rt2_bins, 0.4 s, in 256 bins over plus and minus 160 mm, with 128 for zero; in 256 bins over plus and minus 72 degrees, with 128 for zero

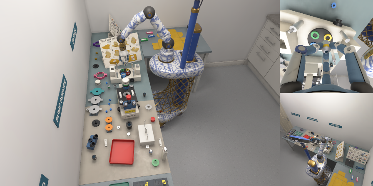R 461 3 967, -9 10 -99, -96 25 12, 19, tips 0 -18 146, 15 8 146, -15 8 146. Base. Camera 495 1402 2093, -8 -66 -75, -99 12 0

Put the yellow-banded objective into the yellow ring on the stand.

0 118 134 106 129 128 132 248 128 128 128 128 128 128 128 128 128 128 128 128
